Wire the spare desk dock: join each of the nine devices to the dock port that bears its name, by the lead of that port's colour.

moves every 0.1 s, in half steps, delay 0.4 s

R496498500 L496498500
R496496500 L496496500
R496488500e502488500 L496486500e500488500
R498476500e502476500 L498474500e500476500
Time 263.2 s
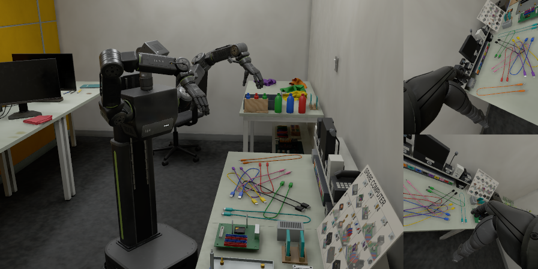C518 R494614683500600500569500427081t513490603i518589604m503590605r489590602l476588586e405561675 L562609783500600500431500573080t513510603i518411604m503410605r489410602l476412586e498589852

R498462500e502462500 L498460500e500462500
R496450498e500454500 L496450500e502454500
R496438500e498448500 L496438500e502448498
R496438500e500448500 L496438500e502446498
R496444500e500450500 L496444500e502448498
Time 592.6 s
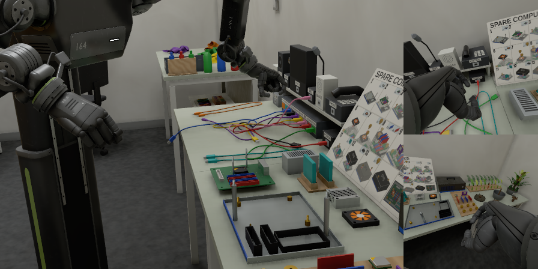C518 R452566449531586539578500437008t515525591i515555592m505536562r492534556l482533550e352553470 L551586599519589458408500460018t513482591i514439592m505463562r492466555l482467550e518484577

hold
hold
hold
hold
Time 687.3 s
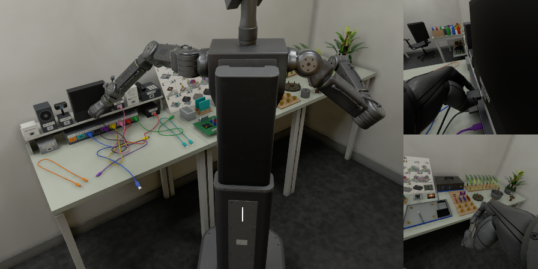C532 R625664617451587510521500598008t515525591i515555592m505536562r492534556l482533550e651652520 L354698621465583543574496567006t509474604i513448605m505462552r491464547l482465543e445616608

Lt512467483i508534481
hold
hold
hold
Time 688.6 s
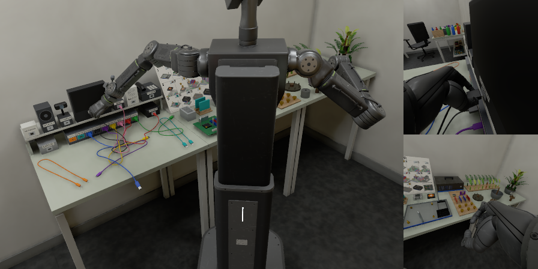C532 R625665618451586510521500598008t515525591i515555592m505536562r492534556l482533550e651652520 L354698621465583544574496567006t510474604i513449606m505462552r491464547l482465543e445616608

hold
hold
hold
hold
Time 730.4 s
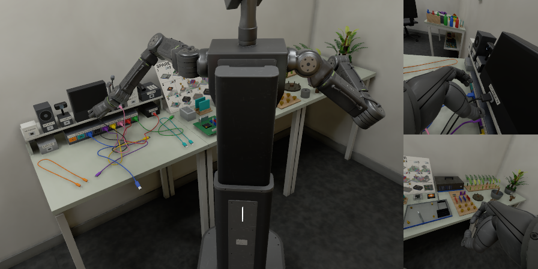C532 R624664618451587510521500598008t515525591i515555592m505536562r492534556l482533550e651652520 L367685610469568566583486553060t513497604i520424605m505425605r491466556l482467550e453605614

L550492481479532504500
L534494486485522503500
L517498491493512502500
L507498495497506500500
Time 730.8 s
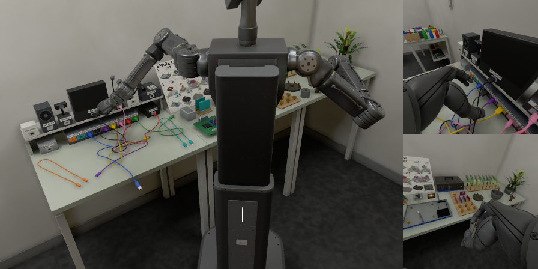C532 R624665618451587510521500598008t515525591i515555592m505536562r492534556l482533550e651652520 L382682604487581557596497527060t513497604i520424605m505425605r491466556l482467550e461606617

L501500498
hold
hold
hold
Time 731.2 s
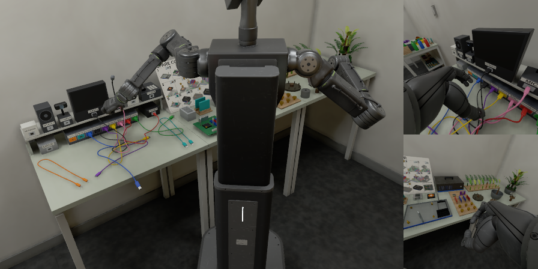C532 R625665618451587510521500598008t515525591i515555592m505536562r492534556l482533550e651652520 L387682602491585552598500517060t513497604i520424605m505425605r491466556l482467550e464608618

hold
Lt500501501i500498501m500504500
Lt500506501i497494501m499521492
Lt500510500i495490500m499533477
Lt500511499i494490498m500531464
Lt500508498i497494498m500518471
Lt500504499i498497499
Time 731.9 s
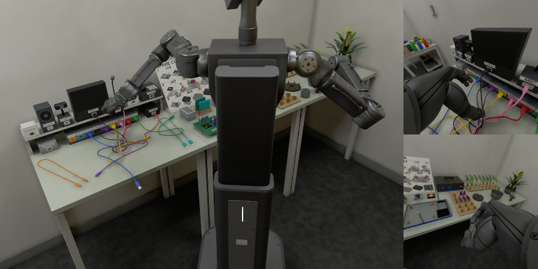C532 R624665618451587510521500598008t515525591i515555592m505536562r492534556l482533550e651652520 L387682602491585552599500517060t513498605i520422606m505427605r491466556l482467550e464607618

Li499499499m501502494
Lm500501495
L500500497500502500500t500493501i499503501m500500496
L501504493500508500500t500490499i499506501
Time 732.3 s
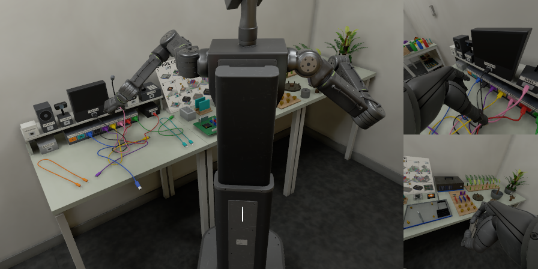C532 R624665618451587510521500598008t515525591i515555592m505536562r492534556l482533550e651652520 L387682602491585552599500517059t513510603i514412604m505463569r491466556l482467550e464607618

L500508487500518500500t500488494i499510493
L500514477497534500500t500488488i500512490
L498520470497548500500t500489488i500510486e450548476
L498526463496560499500t501488492i501509491e430548463
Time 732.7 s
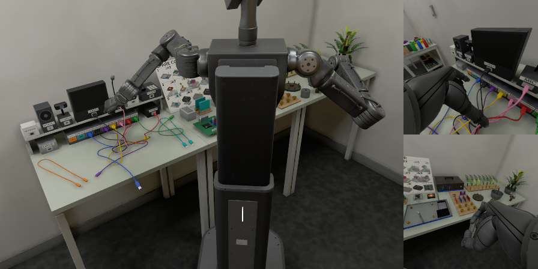C532 R625665618451587510521500598008t515525591i515555592m505536562r492534556l482533550e651652520 L387682602492585552599500516055t513507604i513415605m505464563r491466556l482467550e464608618

L498530458496566499500t501489496i501510496e403514449
L499530456494568501500t501491498i501510499e371460427
L500530457496570502500t500497500i500505500e361428409
L502530458498570503500i501504500e374436399
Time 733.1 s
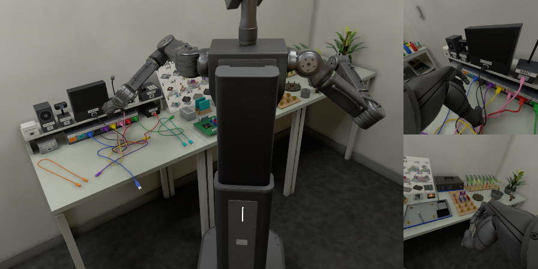C532 R625665618451586510521500598008t515525591i515555592m505536562r492534556l482533550e651652520 L387685599503586551600500494032t513491593i513430594m505464563r491466556l482467550e456616614

L504530460498570503500i500502500e401466402
L502526461496566502500t500499500e427484415
L503522467496558502500t500499499i500502499e444494426
L503518474499546502500t501492497i502508497m500500498r500500498l500500498e460498441
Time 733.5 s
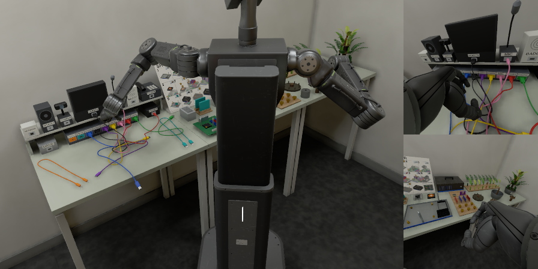C532 R624665618451586510520500598008t515525591i515555592m505536562r492534556l482533550e651652520 L388691591522588543589500454017t514482590i514440591m505464563r491466556l482467550e433608600

L502512481499532502500t500499500i500502500m500500499r500500499l501500500e474500459
L500506487t500500501i499498501e489500481
Lt500502501m500500501r500500501l500500501
L501498498500502500500
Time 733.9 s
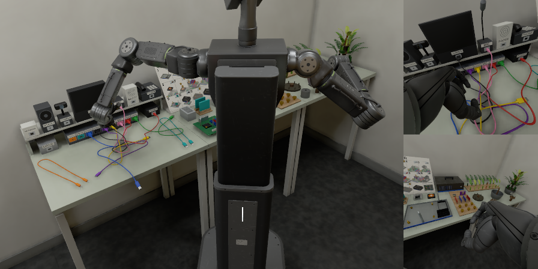C532 R624664618451587510521500598008t515525591i515555592m505536562r492534556l482533550e651652520 L389696585535589529564500423015t514481590i514442591m505464563r491466556l482467550e422606586

L503498500i500499500
hold
B501499500
B505495500
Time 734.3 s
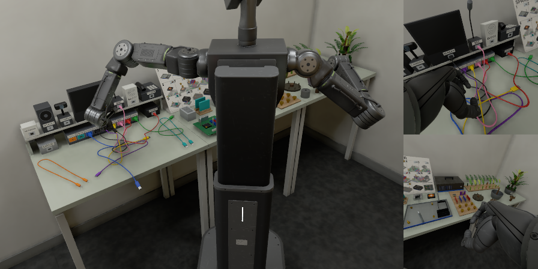C532 R624664618451587510521500598008t515525591i515555592m505536562r492534556l482533550e651652520 L389697582538589525555500417014t514480590i514442591m505464562r491466556l482467550e421606583

B513486501
B523476502
B532467503
B539460504
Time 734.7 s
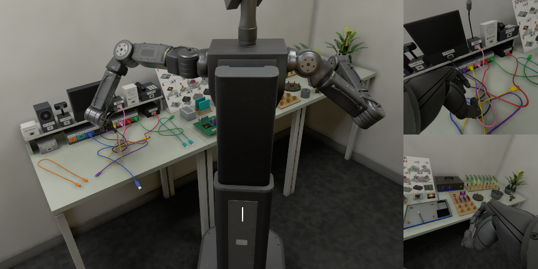C532 R624664618451587510521500598008t515525591i515555592m505536562r492534556l482533550e652652521 L389697583538589525555500417014t514480590i514442591m505464562r491466556l482467550e421606584

B542457504
B542456504
B540458504
B536463504
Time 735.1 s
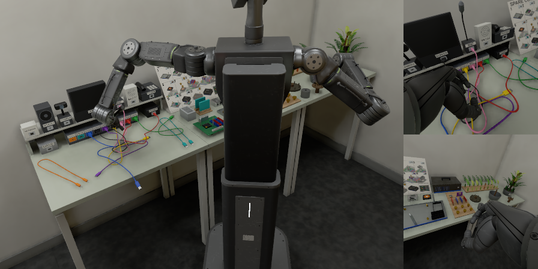C532 R636664627451587510520500598008t515525591i515555592m505536562r492534556l482533550e667652532 L401697591538589526556500417014t514480590i514442591m505464562r491466556l482467550e436606594

B530470503
B521478502
B511488501
hold
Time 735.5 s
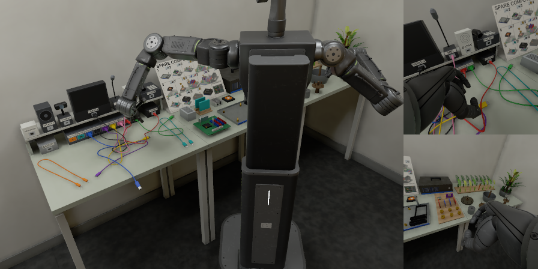C532 R656665645451587509519500598008t515525591i515555592m505536562r492534556l482533550e686652549 L421697605537589526557500418014t514480590i514442591m505464562r491466556l482467550e454606608

hold
hold
hold
hold
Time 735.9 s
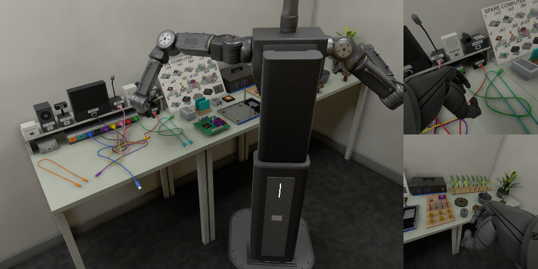C532 R665665653450586509518501598008t515525591i515555592m505536562r492534556l482533550e693652555 L430697612537589526557500418014t514480590i514442591m505464562r491466556l482467550e461606612

hold
hold
hold
hold
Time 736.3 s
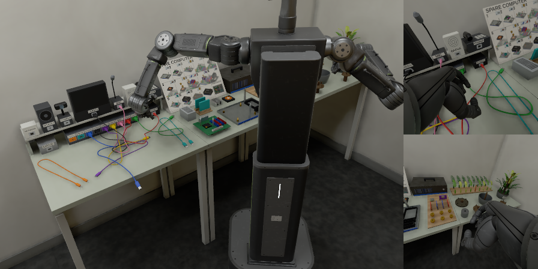C532 R663664652451587509518500598008t515525591i515555592m505536562r492534556l482533550e693652555 L429697611537589526557500418014t514480590i514442591m505464562r491466556l482467550e461606612

hold
hold
L501498498
L498508496
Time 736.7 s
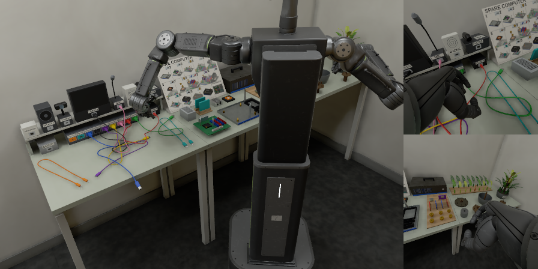C532 R664664652451587509518500598008t515525591i515555592m505536562r492534556l482533550e693652555 L429697611537589526557500418014t514480590i514442591m505464562r491466556l482467550e461606612

L493526492e483504466
L491548488e471506437
L491568488e461510404
L493576492e459512374
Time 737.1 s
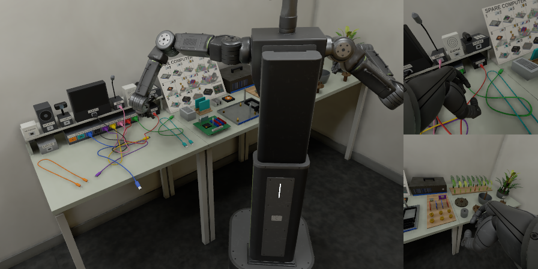C532 R664665652451587509518500598008t515525591i515555592m505536562r492534556l482533550e693652555 L429697611537589526557500418014t514480590i514442591m505464562r491466556l482467550e461606612

L501578498
L508572503
L511560506
L509542505
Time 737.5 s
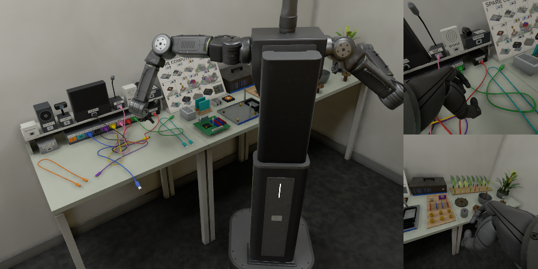C532 R664664652451587509518500598008t515525591i515555592m505536562r492534556l482533550e693652555 L428707610538589526557500418014t514480590i514442591m505464562r491466556l482467550e454608596

hold
L503506500
hold
hold
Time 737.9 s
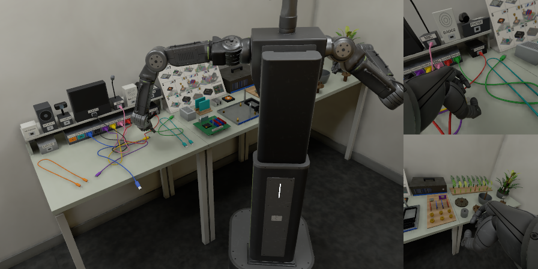C532 R663664652451587509518500598008t515525591i515555592m505536562r492534556l482533550e693652555 L428719610537589526557500418014t514480590i514442591m505464562r491466556l482467550e452615578

L498514496
L492532494e508538473
L484538495e511550476
L479532501e511550486
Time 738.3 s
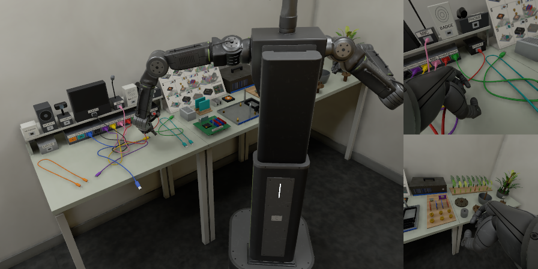C532 R664664652451587509518500598008t515525591i515555592m505536562r492534556l482533550e693652555 L429721611537589526557500418014t514480590i514442591m505464562r491466556l482467550e452616577

L472522506e512542494
L470516509e512538501
L473514505501498498500
L480516500
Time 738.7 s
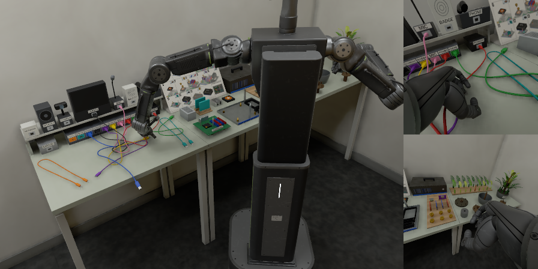C532 R663664652451587509518500598008t515525591i515555592m505536562r492534556l482533550e693652555 L426727610537589526557500418014t514480590i514442591m505464562r491466556l482467550e454623573

L482514491502500497500
L478508486
L478504483501500498500
L481504482501500498500
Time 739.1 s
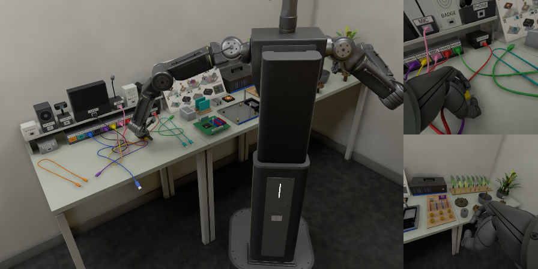C532 R664664652451587509518500598008t515525591i515555592m505536562r492534556l482533550e693652555 L422730611538588527558500418014t514480590i514442591m505464562r491466556l482467550e456631573

L485504486
Ll501500500
Li499500501
hold
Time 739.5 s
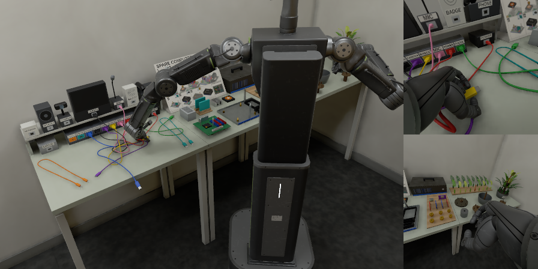C532 R664665652451586509518500598008t515525591i515555592m505536562r492534556l482533550e693652555 L418730609539588527557500418014t514480590i514442591m505464562r491466556l482467550e459637572

hold
L498502496t500495500i500505500
hold
L498502496
Li500505500
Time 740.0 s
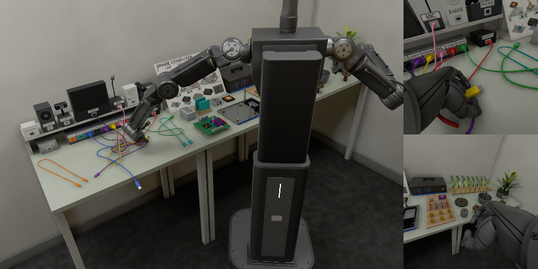C532 R664665652451586509518500598008t515525591i515555592m505536562r492534556l482533550e693652555 L417730608539588528557500418014t515480590i514442591m505464562r491466556l483467550e459638572

Lt499498500
L502500497t499498500i500505500
L514492501500496500500t499497500i500505500
L531480509500492500500i501505500
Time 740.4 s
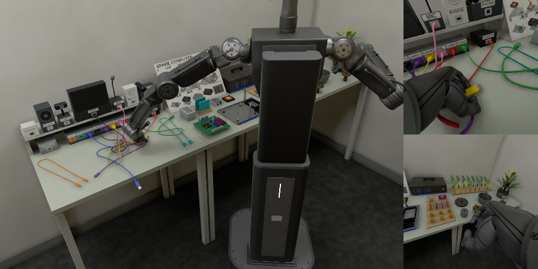C532 R664665652451587509518500598008t515525591i515555592m505536562r492534556l482533550e693652555 L416730608539588528557500418008t515475590i515445592m505464562r491466556l483467550e459639572

L556466523498484503500t500501500i500501499e460388532
L577452538492476504500t501491495i502510494m500500499r500500498l500500499
L585438547485462503500t503481489i504519487m500500497l500500498
L576428552479450501500t504475483i506523482r500500497
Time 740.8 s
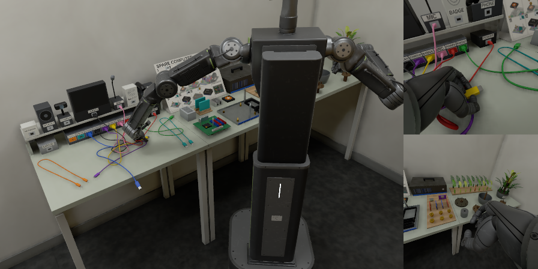C532 R663664652451587509518500598008t515525591i515555592m505536562r492534556l482533550e693652555 L418729609538588529559501419005t514474591i515448593m505464562r491466556l483467550e457633572

L542422550480442500500t504476484m500500497l501500498e507380579
L503422545484438498500m500500497r500500498l501500498
L466422540490434497500r500500498
L446424537492434497500t503476483m500500497r500500498l500500498
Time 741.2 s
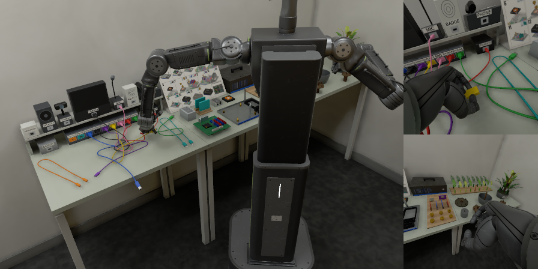C532 R663664652451587509518500598008t515525591i515555592m505536562r492534556l482533550e693652555 L431719617530591530575497434004t515473590i515449592m505464560r492466554l482467548e452609585

L438424538495434496500
L436426539497434498500m500500497r500500498l500500498
L441438540502432501500
L447456542507432508500m500499498r500500498l500499498
